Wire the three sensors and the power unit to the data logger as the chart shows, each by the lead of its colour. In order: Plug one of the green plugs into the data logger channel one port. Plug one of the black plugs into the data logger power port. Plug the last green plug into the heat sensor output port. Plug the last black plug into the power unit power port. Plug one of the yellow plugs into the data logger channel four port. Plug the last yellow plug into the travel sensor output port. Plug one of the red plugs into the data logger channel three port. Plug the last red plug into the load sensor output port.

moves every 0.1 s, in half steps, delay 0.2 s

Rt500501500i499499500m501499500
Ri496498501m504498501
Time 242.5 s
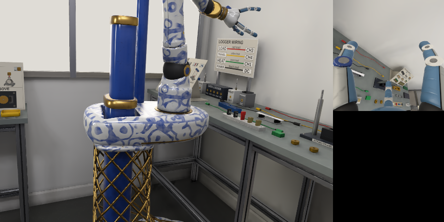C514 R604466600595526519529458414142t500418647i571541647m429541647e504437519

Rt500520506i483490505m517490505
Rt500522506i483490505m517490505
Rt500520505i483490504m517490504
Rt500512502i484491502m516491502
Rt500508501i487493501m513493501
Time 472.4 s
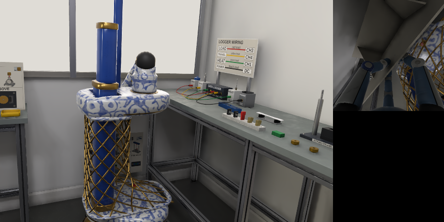C514 R421654709499600500543500410017t500498645i521512648m480511646e464524722

R501390496
R501390496
R501390496500500498500
R501392496
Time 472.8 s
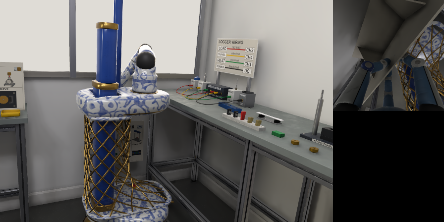C514 R421632708499600500543501410017t500498645i521512648m480511646e468504720

R502392498
R502392498
R501390496
R501392496500500500500e543430457
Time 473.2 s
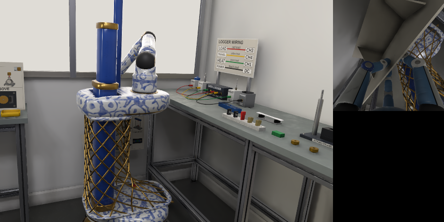C514 R422609708500600500543501410017t500498645i521512648m480511646e474484714

R502390498
R502392498
R501392496
R501392496
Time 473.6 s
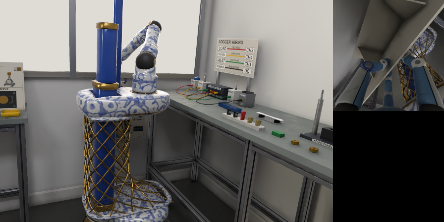C514 R422586707500600501543501410017t500498645i521512648m480511646e483469703

R502392498
R500390498
R500390498e536468452
R500390498e534474455
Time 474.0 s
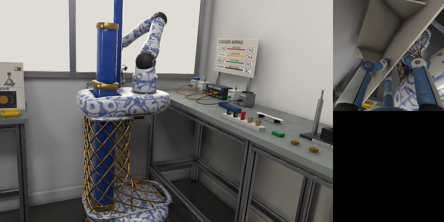C514 R423563706500600501543501410017t500498645i521512648m480511646e490458691

R502392498e529478458
R501390496e523482461
R499390496e520484466
R500390498e515488471
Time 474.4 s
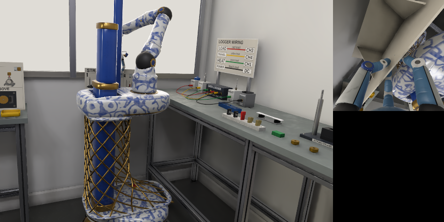C514 R423540705500600501543501410017t500498645i521512648m480511646e497453682

R502390498500500500500e510488476
R504392497500502500500e508490478
R517402495500506500500
R529418492500510498500
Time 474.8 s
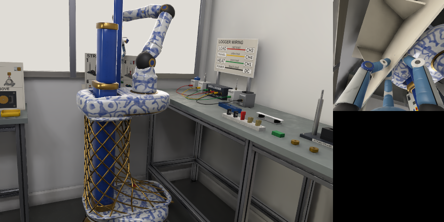C514 R424518704500600501543501410017t500498645i521512648m480511646e500450676

R523450494
R507480497498502500500
hold
hold
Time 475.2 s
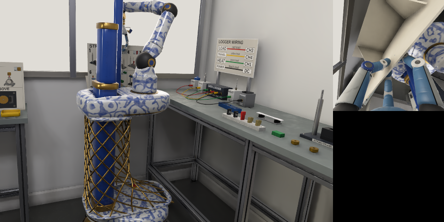C514 R428507703500600501539501408017t500498645i521512648m480511646e503449672

R537482493500514500500
R575470486500526500500
R600466481500532500500
R603470483500534498500
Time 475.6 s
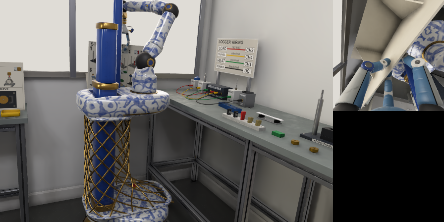C514 R438503701499600501528501404017t500498645i521512648m480511646e509450668

R602470489500536498500
R600472493500536498500
R598470502500538498500
R594470511500538498500
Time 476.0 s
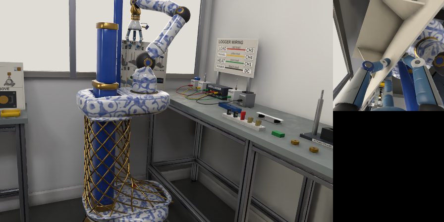C514 R459498698499600501502501400017t500498645i521512648m480511646e525456657

R592470515498538498500
R591472517498538498500e524514467
R583478521500538498500
R576488524502538498500
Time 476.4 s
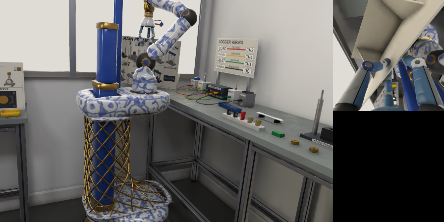C514 R476493701499600500478500403017t500498645i521512648m480511646e531459648

R566496528502538498500
R559500532500538498500
R554504537500538500500
R551506541502538500500
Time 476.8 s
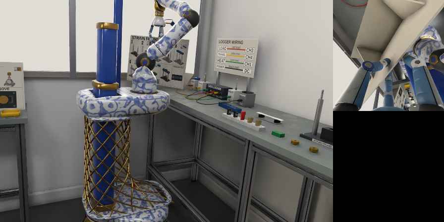C514 R490492706500600500452500412017t500498645i521511648m480511646e533460644

R547506546502538498500
R546506548502538498500e489492516
R546506548502538498500
R549506542502538500500
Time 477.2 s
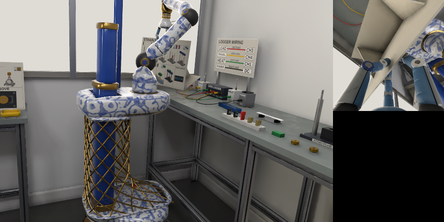C514 R500493715500600500430500429017t500498645i521511648m480511646e531458645

R547510532502534500500
R543516524502528500500
R536524518502518498500
R527532513502510498500
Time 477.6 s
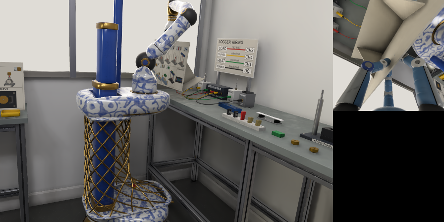C514 R510496722499600500415499448017t500498645i521511648m480511646e530458647

R518534509
R513532506500502500500
R507520503
R504510501
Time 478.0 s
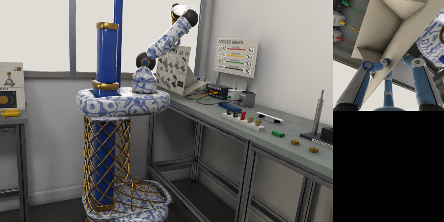C514 R515503725500600500412500452017t500498645i521511648m480511646e532460647

hold
R500500500
hold
hold
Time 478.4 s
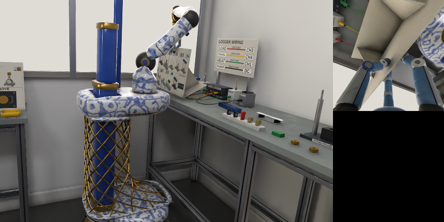C514 R515505725500600500412500452017t500498645i521512648m480511646e532460647

R498504500
R496512501e507508503
R496516501
R496518501
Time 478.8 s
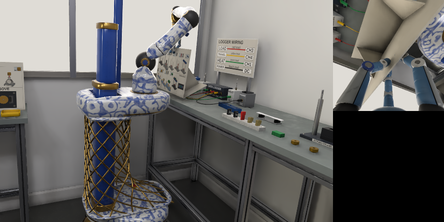C514 R515506725500600500412500452017t500498645i521512648m480511646e533461647

R498518500
R498516500
R500512500
R500510498
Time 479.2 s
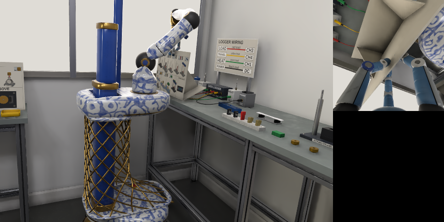C514 R514511725500600500412500452017t500498645i521512648m480511646e534462647

hold
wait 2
R502502500t500508495i500500499m499501500
R504502499t500500501i499500500m500500501
R511502502t500499500i501500500m499500500
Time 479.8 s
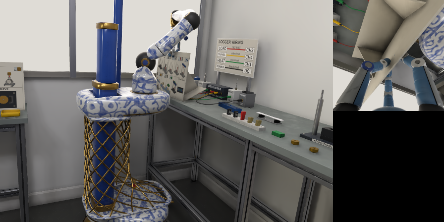C514 R515512725500600500412500452018t500498644i521513648m480513646e534462647

R515502505t500497500i502499500m499499499
R524504510t500498499i503500500m498500499
R534506516t500498499i504501500m497501500
R541508523t500486500i507503499m492504500
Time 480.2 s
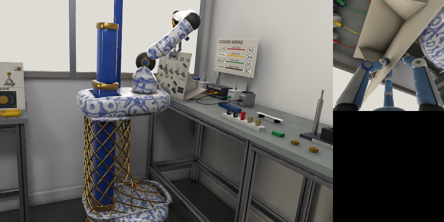C514 R518512726500600500412500452021t500494645i522513648m479512646e535463648

R546510526t500480500i506503499m492504500
R546512526t500475500i503502499m495503500e514520522
R545514524t500481500i499500500m499501501
R541514523t500487500i497498500m502499501
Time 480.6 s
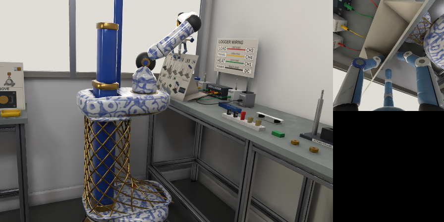C514 R528515732499600500412499452047t500471645i528516647m471516646e538466652

R536514520t500495500i496498500m504498500
R530512517t500505501i496498500m504498500
R527508515t500509501m504498500
R523500512t500509501
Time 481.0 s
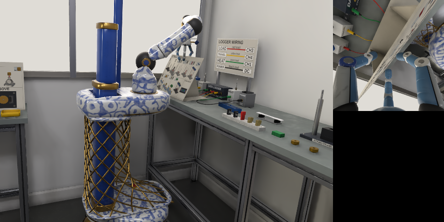C514 R535518736499600500412499452047t500464646i524514647m474515647e539470656

R520490510m502499500
R518472511
R516456507t500501500
R502444502501500496500
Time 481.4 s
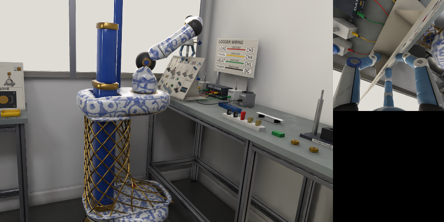C514 R540515738499600500412500452038t500473647i523514647m476513647e539470659

R486442492503500493500i500499499e481478496
R459452477506500491500e483470473
R436468463508500486500e480460449
R418486453509500482500e474456436
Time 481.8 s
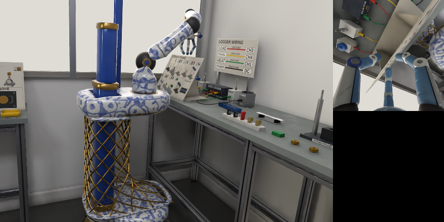C514 R537504737504600503412504452037t500473647i523513646m477513647e535465657

R409500448510500480500e469458431
R407510449512500479500i500500501e465462435
R407514449512500479500e465466444
R416514453511500482500e469474457
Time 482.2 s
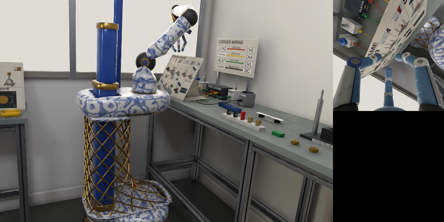C514 R517504726521597512415524454038t500473647i523513646m477513647e529456643

R432512462508500486500
R463508478505500493500
R486504492
hold
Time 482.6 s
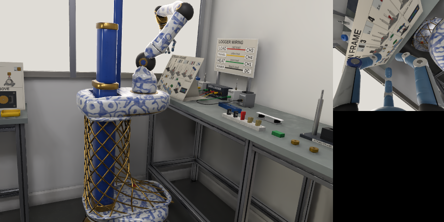C514 R505506719531594517418535456037t500473647i523513647m477513647e523452636

hold
R498496498t500498500i502501500m498501500
R493494495t500492500i507504500m493504500
R489494494t500487500i512507500m489507500
